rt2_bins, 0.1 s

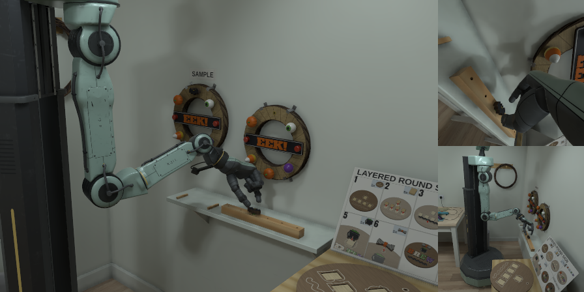R 522 217 76, 46 -37 -81, 67 74 4, 20, tips 20 29 149, 20 83 150, 8 53 89, -14 49 80. Camera 500 -1134 566, -7 97 -22, 100 7 1

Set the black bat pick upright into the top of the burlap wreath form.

0 128 128 122 127 128 129 212 128 128 128 128 128 128 128 128 128 128 128 128
